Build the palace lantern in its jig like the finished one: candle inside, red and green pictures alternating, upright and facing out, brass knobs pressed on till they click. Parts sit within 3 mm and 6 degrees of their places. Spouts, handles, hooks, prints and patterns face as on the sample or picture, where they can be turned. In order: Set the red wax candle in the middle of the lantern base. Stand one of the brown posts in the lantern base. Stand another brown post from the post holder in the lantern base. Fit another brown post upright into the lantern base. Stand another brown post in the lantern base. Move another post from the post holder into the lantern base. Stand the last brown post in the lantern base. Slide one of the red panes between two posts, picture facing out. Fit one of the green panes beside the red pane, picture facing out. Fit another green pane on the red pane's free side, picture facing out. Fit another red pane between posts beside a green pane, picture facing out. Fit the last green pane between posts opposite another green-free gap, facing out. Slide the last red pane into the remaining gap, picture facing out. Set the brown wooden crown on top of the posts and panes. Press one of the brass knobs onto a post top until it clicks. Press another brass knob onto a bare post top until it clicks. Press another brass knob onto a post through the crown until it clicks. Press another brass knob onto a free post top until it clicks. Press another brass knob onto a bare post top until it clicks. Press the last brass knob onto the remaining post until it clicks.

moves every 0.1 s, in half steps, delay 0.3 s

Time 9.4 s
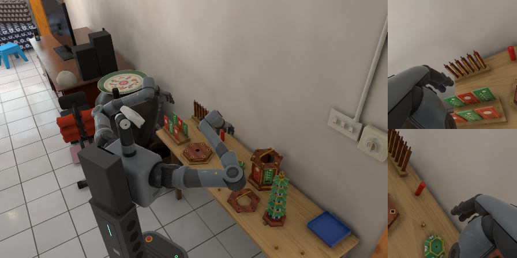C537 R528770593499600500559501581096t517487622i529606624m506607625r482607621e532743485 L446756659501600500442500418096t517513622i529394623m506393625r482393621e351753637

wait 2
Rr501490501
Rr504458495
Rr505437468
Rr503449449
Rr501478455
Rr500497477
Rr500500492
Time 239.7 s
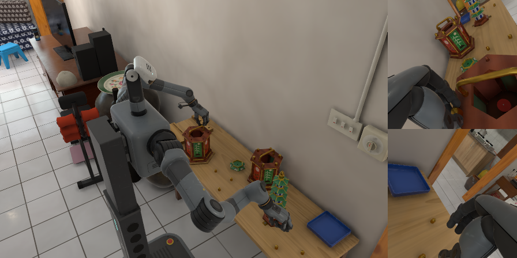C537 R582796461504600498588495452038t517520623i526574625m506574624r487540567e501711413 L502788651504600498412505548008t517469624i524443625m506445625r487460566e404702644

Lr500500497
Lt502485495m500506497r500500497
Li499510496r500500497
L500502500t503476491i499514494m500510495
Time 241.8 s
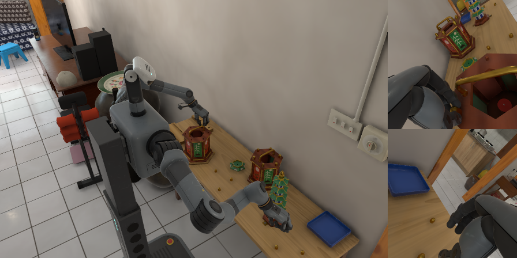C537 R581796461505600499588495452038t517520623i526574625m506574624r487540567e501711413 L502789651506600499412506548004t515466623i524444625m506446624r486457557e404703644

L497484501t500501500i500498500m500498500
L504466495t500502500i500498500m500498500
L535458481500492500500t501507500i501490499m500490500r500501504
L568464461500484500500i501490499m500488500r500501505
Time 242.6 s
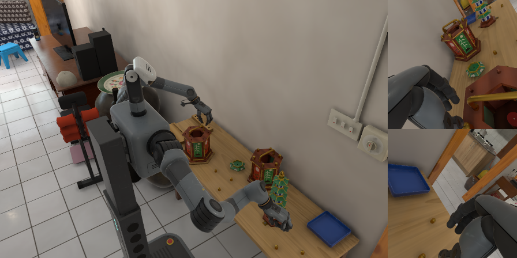C537 R581796461505600498588495452038t517520623i526574625m506574624r487540567e501711413 L508781647504600498410505543023t516474623i525434625m506436624r487458560e406699645

L521502380499474497500
L504504379499474497500
L491508384501474498500
L481520397501476498500
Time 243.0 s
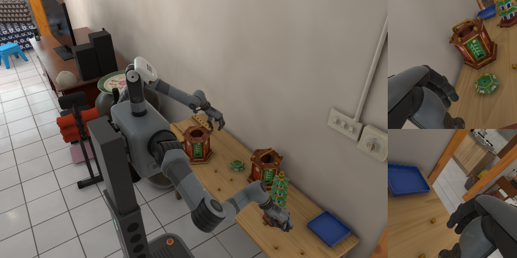C537 R582796461504600498588495452038t517520623i526574625m506574624r487540567e501711413 L523780628503600500403503524028t517475623i526431624m506432624r487460566e415702645

L479548420499480497500
L484572447499486497500
L489586466500492500500
L494588480e504552471
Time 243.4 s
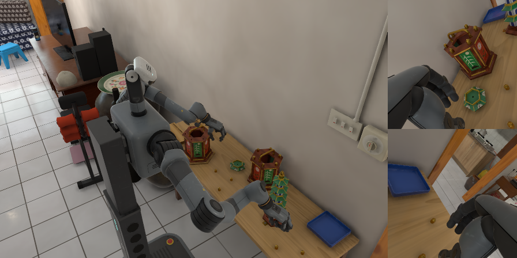C537 R582796461504600498588495452038t517520623i526574625m506574624r487540567e501711413 L522782605504600501400504508028t517475623i526431624m506431624r487460566e415716642

L497586488500498500500e502546472
L497582492e500544471
L496580494e500544471
L497574497e501538474
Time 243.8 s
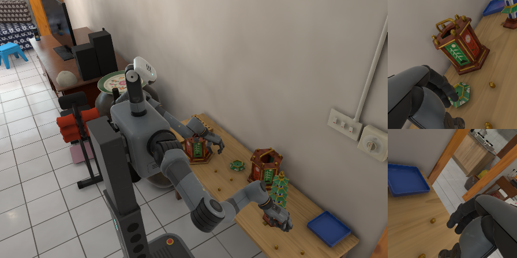C537 R581796461504600498588495452038t517520623i526574625m506574624r487540567e501711413 L519800594504600501400504498028t517475623i526431624m506431624r487460566e415731636

L498558499
L500536500
L500518500
hold
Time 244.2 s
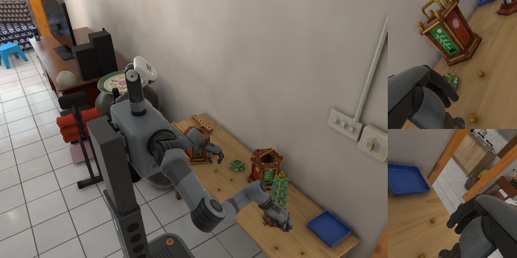C537 R582796461504600498588495452038t517520623i526574625m506574624r487540567e501711413 L519817593504600501400504498028t517475623i526431624m506431624r487460566e416740630

hold
hold
L503508499
L506520496
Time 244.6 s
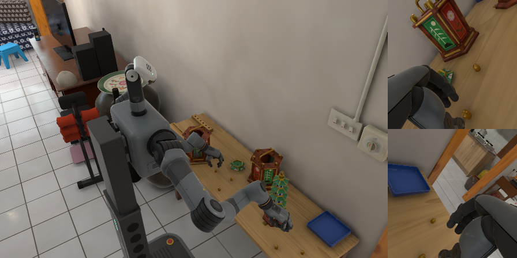C537 R582796461504600498588495452038t517520623i526574625m506574624r487540567e501711413 L519823593504600501400504497028t517475623i526431624m506431624r487460566e416743628

L506532496
L503536497
L502530496
L501520498
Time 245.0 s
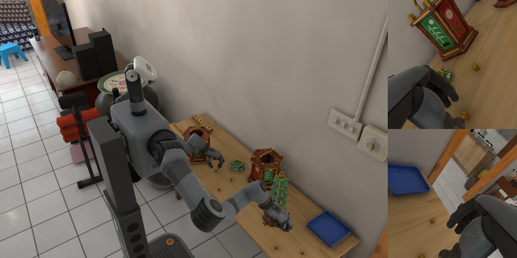C537 R582796461504600498588495452038t517520623i526574625m506574624r487540567e501711413 L519825593505600501400505498028t517475623i526431624m506431624r487460566e417744627

L500510500
hold
hold
hold
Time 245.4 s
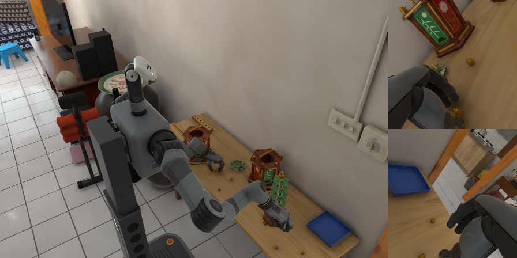C537 R582796461504600498588495452038t517520623i526574625m506574624r487540567e501711413 L520831592504600501400504497028t517475623i526431624m506431624r487460566e418747623

Lt500495500i500504500m500504500
hold
Li500504500m500504500
Lt500496500i500504500m500505500
Li500504500
Lt500497500i500504500m500505500
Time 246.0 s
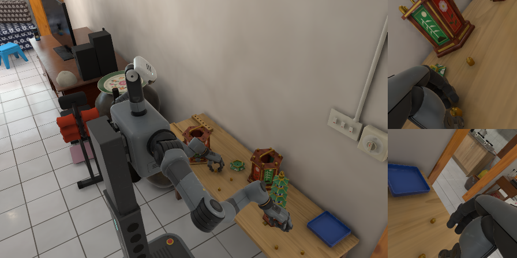C537 R582796461504600498588495452038t517520623i526574625m506574624r487540567e501711413 L520831592504600501400504497021t517472623i525434624m506434624r487460566e418748623

Lt500496500i500504500m500505500
Lt500496500i500504500m500505500
Lt500501500i500505500m500501500
Lt500496499i500501499m500502499
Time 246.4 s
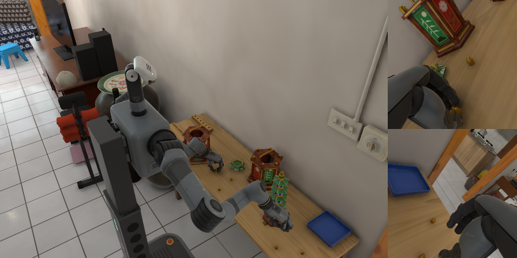C537 R582796461504600498588495452038t517520623i526574625m506574624r487540567e501711413 L520831592504600501400504497013t517468623i525439624m506439624r487460566e418748623

Lt501488496i500504498m500505497r500500498
Lt502481494i500506497m500507496r500500497
Lt502486495i500506498m500506497
Lt501487496r500500497
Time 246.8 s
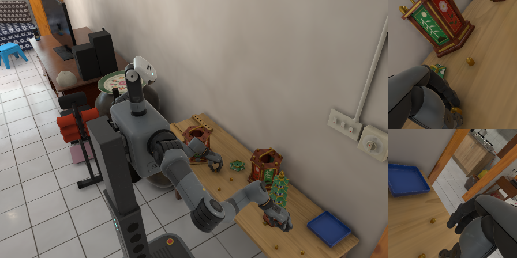C537 R582796461504600498588495452038t517520623i526574625m506574624r487540567e501711413 L520831592505600501400505497010t517468624i525442625m506442625r487460566e418748623

Lm500507497r500500497
Li499507498r500500497
Lt501486496r500500497
L500490500t501486495
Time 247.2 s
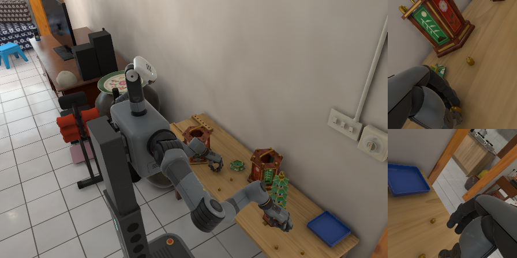C537 R582796461504600498588495452038t517520623i526574625m506574624r487540567e501711413 L520831592504600501400504497007t517465623i525441624m506442624r487460563e418748623

L500472500r500499497
L501444503t501485495m500508497e498470528
L501418503i499508497e498456539
L500402504t502484494m500509496r500499499e497448540
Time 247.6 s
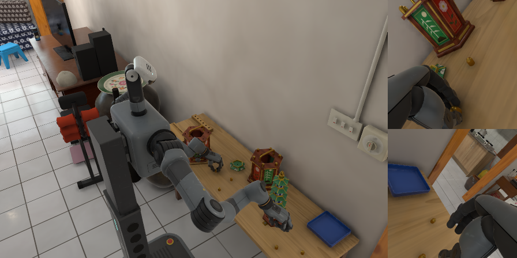C537 R582796461504600498588495452038t517520623i526574625m506574624r487540567e501711413 L520831592504600501400504497007t517465623i525441624m506442624r487460559e417747623

L500398504500502500500t502483494i499509497e497444540
L501396507r500499499
L500394509499504502500
L502392516499506502500
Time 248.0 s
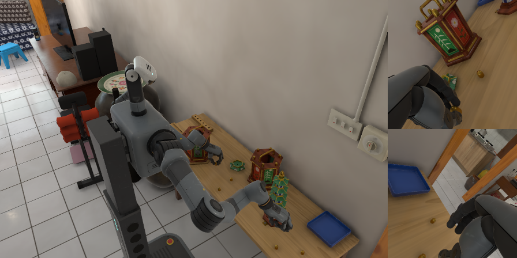C537 R582796461504600498588495452038t517520623i526574625m506574624r487540567e501711413 L520814592505600501400505497007t517465623i525442624m506443624r487459557e417739630

L504390521500508500500
L502398538500514500500
L505412562501524503500
L502438582501532503500
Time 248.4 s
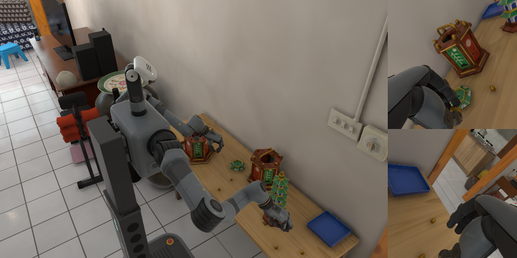C537 R582796461504600498588495452038t517520623i526574625m506574624r487540567e501711413 L520791595505600500400505501006t517465623i525442624m506443624r486458556e416726638

L494472596499538502500
L484494603497540501500
L472500601500540500500
L460500594500540500500
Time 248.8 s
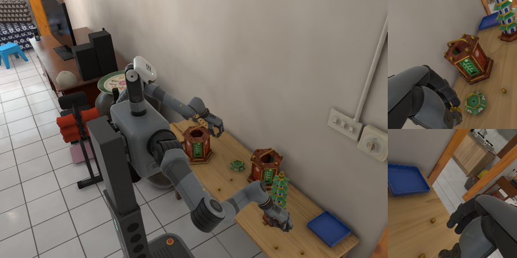C537 R582796461504600498588495452038t517520623i526574625m506574624r487540567e501711413 L521773606504600501402504517006t517465623i525442624m506443624r486458556e413707644

L443500588499542502500e470494498
L424498586499548502500
L406502578497552501500
L393504566498552499500
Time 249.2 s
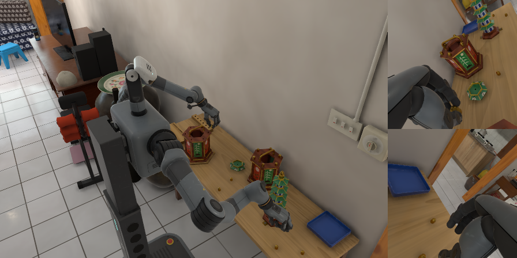C537 R582796461504600498588495452038t517520623i526574625m506574624r487540567e501711413 L516772625504600499409504542006t517465623i525442624m506443624r486458556e409695645

L398520546497546501500
L415544532499536502500
L443556520499524502500
L472550509498512504500
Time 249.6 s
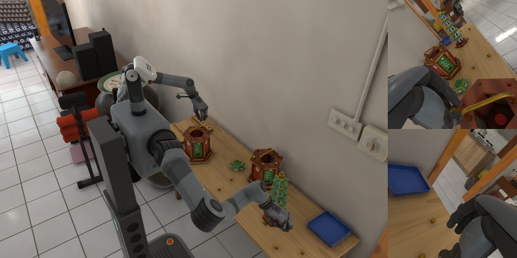C537 R582796461504600498588495452038t517520623i526574625m506574624r487540567e501711413 L497772645504600498433505574006t517465623i525442624m506443624r486458556e401695644

L490532502
L496516498501502503500
hold
hold
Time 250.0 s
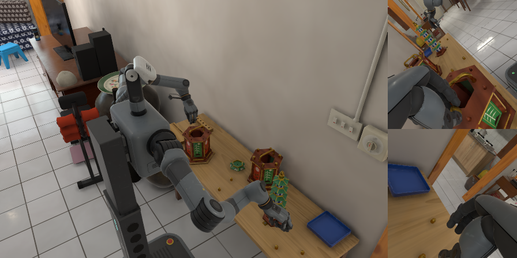C537 R581796461504600498588495452038t517520623i526574625m506574624r487540567e501711413 L484780650504600496447505585006t517465623i525442624m506443624r486458556e399698643

hold
hold
L500508500
L499514502
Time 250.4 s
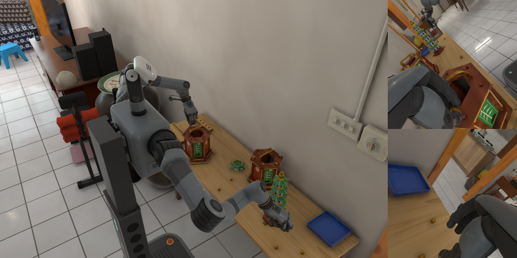C537 R582796461504600498588495452038t517520623i526574625m506574624r487540567e501711413 L484783650503600496448505585006t517465623i525442624m506443624r486458556e399699644

L497520501
L497520501e508504501
L500518500
L502510501
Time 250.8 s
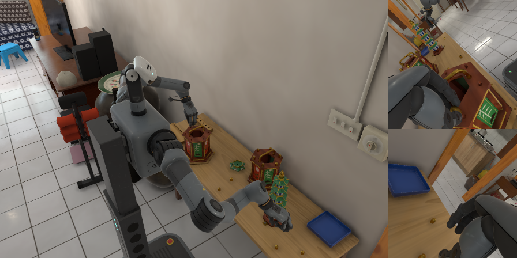C537 R582796461504600498588495452038t517520623i526574625m506574624r487540567e501711413 L483785650503600496448504585006t517465623i525442624m506443624r486458556e400700644

L500506500
hold
hold
L498506499t503473488i499514494m500514492r500500501
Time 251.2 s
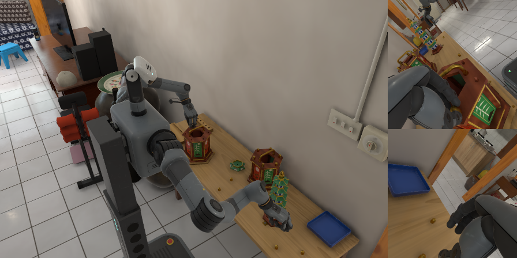C537 R582796461504600498588495452038t517520623i526574625m506574624r487540567e501711413 L483788650503600496448504585006t517465623i525442624m506443624r486458556e401701644

L498510499t505464481i498519491m500519489
L497518501
L497526501t505463481i498519492
L497532501t505464481i498519491m500519489r500500499
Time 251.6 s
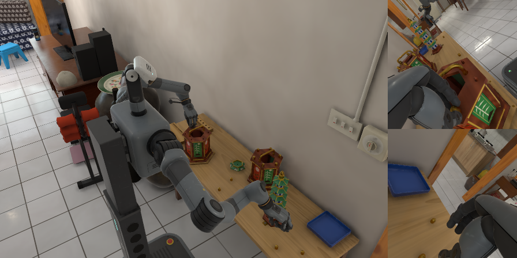C537 R582796461504600498588495452038t517520623i526574625m506574624r487540567e501711413 L483789650503600497448504585006t517465623i525442624m506443624r486458556e401701644

L497534503t506463480m500519490
L497534503
hold
hold
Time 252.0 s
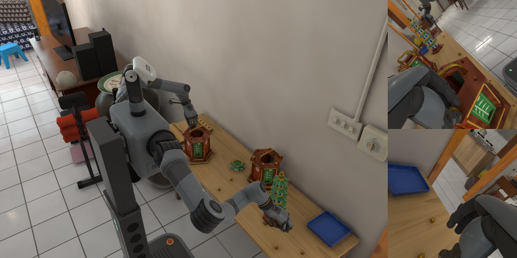C537 R581796461505600499588495452038t517520623i526574625m506574624r487540567e501711413 L483789650504600497448505585005t517464623i524443624m506443624r486458557e401702644

L495518502t502480492i499510496m500510495
L495504502t500501500i500501500m500501500
L499502502i500499500m500499500
L499500502t500501500i500499500m500499500
L500484500t500501500i500498500m500498500
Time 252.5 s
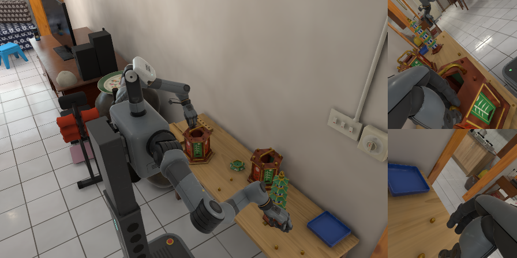C537 R581796461505600498588495452038t517520623i526574625m506574624r487540567e501711413 L483789650503600497448504585005t517464623i525442624m506442624r486458556e401702644

L502462495t500502500i500498500m500498500
L520440476500502500500t500509500i501492500m500491500r500501504
L537432453500506500500t500508500i501493500m500492500r500502506
L555444431500508500500r500502507e520482505
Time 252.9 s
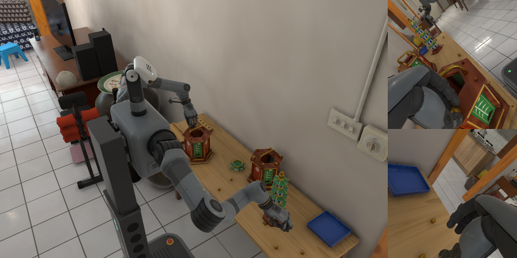C537 R582796461504600498588495452038t517520623i526574625m506574624r487540567e501711413 L483787650503600496448504585010t517467623i525440624m506440624r486458556e401701644

L566464416500508500500r500501506
L575478407498508499500i500499500r500500504
L576486405498510499500t500500501
L577492403500510500500r500500501
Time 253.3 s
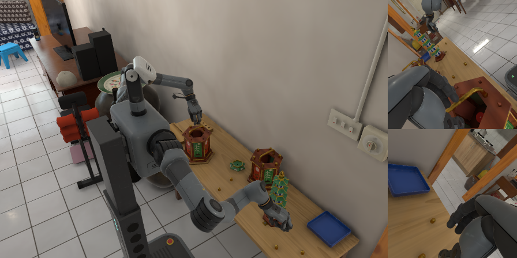C537 R581796461504600498588495452038t517520623i526574625m506574624r487540567e501711413 L492774639503600497452504587026t517474623i525433624m506432624r487460563e401696644

L577498401500510500500m500499500r500500501e578522498
L579502397501510498500
L577506401501510498500
L573516406498508499500
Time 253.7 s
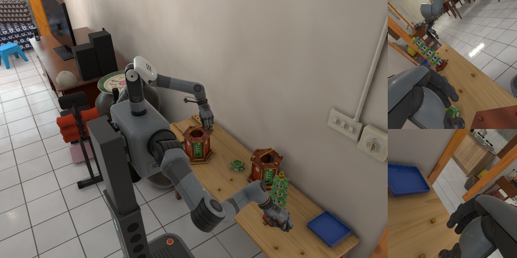C537 R582796461504600498588495452038t517520623i526574625m506574624r487540567e501711413 L506772621502600496457504590026t517475624i525432624m506432624r487460566e413701645

L569528410498508499500e586532471
L563544419501508498500e579530465
L554556428501508498500e573536460
L544570441e563540458
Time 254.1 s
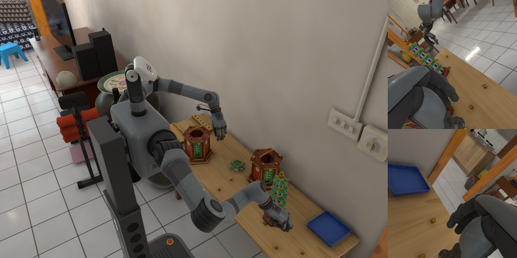C537 R582796461504600498588495452038t517520623i526574625m506574624r487540567e501711413 L525774597501600496465505593027t517475624i525432624m506431624r487460567e432707642

L537578451499504497500
L529582465499504497500
L520586474
L515586482501502498500
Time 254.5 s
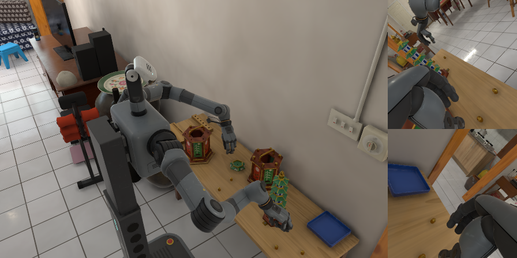C537 R582796461504600498588495452038t517520623i526574625m506574624r487540567e501711413 L536787582501600496469504595027t517475624i525432624m506431624r487460567e448715633

L509584484
L507582490
L504578495e519532458
L501560498
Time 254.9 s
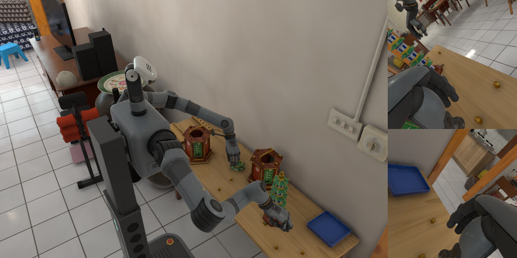C537 R582796461504600498588495452038t517520623i526574625m506574624r487540567e501711413 L541806576501600495472505596027t517475624i525432624m506431624r487460567e456725623

L500540500
L500520500
hold
hold
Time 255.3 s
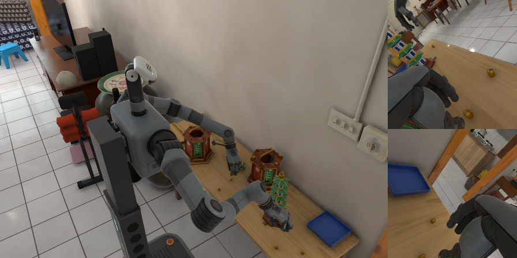C537 R582796461504600498588495452038t517520623i526574625m506574624r487540567e501711413 L542821575502600495471505596027t517475624i525432624m506431624r487460567e459733614

hold
hold
L498510495
L499520488
L498530486
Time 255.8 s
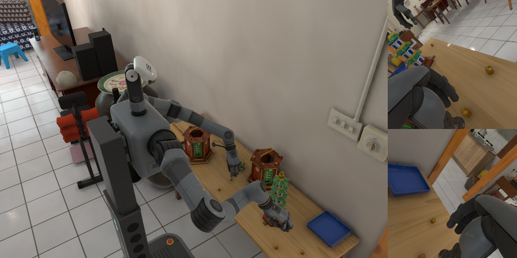C537 R582796461504600498588495452038t517520623i526574625m506574624r487540567e501711413 L542822575502600495471505596027t517475624i525432624m506431624r487460567e460734612

L499536488
L500532496
L501522498
hold
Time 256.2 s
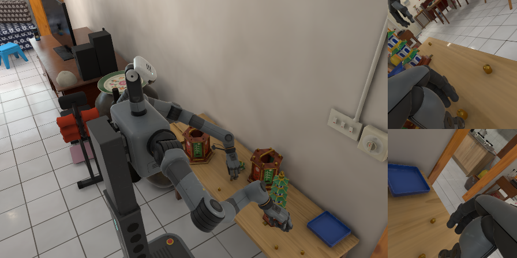C537 R582796461504600498588495452038t517520623i526574625m506574624r487540567e501711413 L541827573502600495471505596027t517475624i525432624m506431624r487460567e461736609

hold
hold
Lt500494500i500503501m500504501
hold
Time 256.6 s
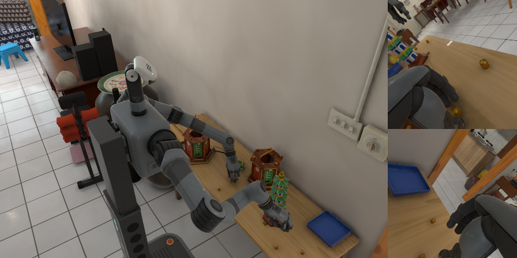C537 R582796461504600498588495452038t517520623i526574625m506574624r487540567e501711413 L541831573502600495471505596027t517475624i525432624m506431624r487460567e462738605

Lt500494500i500505500m500505500
Lt500495500i499507500m500506500
Lt500495500i499506500m500506500
Lt500495500i499506500m500506500
Lt500500499i500502499m500506499
